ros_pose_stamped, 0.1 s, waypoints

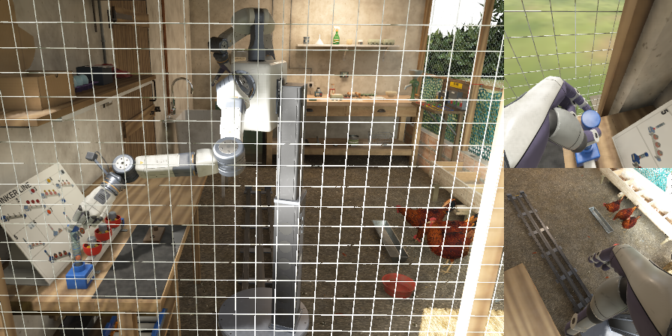R 301 -251 1350, 38 -8 -92, -61 -77 -18, 96, tips 15 -12 123, 21 106 124, 4 106 125, -13 107 122, -28 104 102. L 365 770 1049, 61 21 -77, 33 -94 0, 16, tips 15 -26 124, 15 -67 125, 7 -45 63, -10 -43 56, -22 -42 51. Base. Camera -456 1618 1571, 29 -91 -31, -95 -31 1
right_pose: {position: {x: 0.3005, y: -0.2510, z: 1.3497}, orientation: {x: -0.921, y: 0.335, z: -0.196, w: 0.027}}
right_gripper: {position: 0.0960}
right_thumb: {thumb_x: 0.0150, thumb_y: -0.0121, thumb_z: 0.1231}
right_index: {index_x: 0.0211, index_y: 0.1056, index_z: 0.1242}
right_middle: {middle_x: 0.0040, middle_y: 0.1063, middle_z: 0.1253}
right_ring: {ring_x: -0.0125, ring_y: 0.1067, ring_z: 0.1216}
right_little: {little_x: -0.0281, little_y: 0.1044, little_z: 0.1022}
left_pose: {position: {x: 0.3655, y: 0.7697, z: 1.0490}, orientation: {x: -0.927, y: -0.158, z: -0.336, w: 0.058}}
left_gripper: {position: 0.0155}
left_thumb: {thumb_x: 0.0151, thumb_y: -0.0257, thumb_z: 0.1241}
left_index: {index_x: 0.0147, index_y: -0.0674, index_z: 0.1250}
left_middle: {middle_x: 0.0067, middle_y: -0.0451, middle_z: 0.0630}
left_ring: {ring_x: -0.0104, ring_y: -0.0431, ring_z: 0.0555}
left_little: {little_x: -0.0219, little_y: -0.0419, little_z: 0.0506}
base: {forward: 0.0000, left: 0.0000, turn_left: 0.000}

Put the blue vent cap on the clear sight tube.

right_pose: {position: {x: 0.3000, y: -0.2504, z: 1.3496}, orientation: {x: -0.921, y: 0.335, z: -0.196, w: 0.027}}
left_pose: {position: {x: 0.3641, y: 0.7693, z: 1.0405}, orientation: {x: -0.926, y: -0.158, z: -0.337, w: 0.059}}
left_gripper: {position: 0.0001}
left_thumb: {thumb_x: 0.0153, thumb_y: -0.0353, thumb_z: 0.1216}
left_index: {index_x: 0.0161, index_y: -0.0576, index_z: 0.1227}
left_middle: {middle_x: 0.0067, middle_y: -0.0452, middle_z: 0.0629}
left_ring: {ring_x: -0.0102, ring_y: -0.0426, ring_z: 0.0557}
left_little: {little_x: -0.0211, little_y: -0.0408, little_z: 0.0518}
base: {forward: 0.0001, left: -0.0001, turn_left: 0.000}
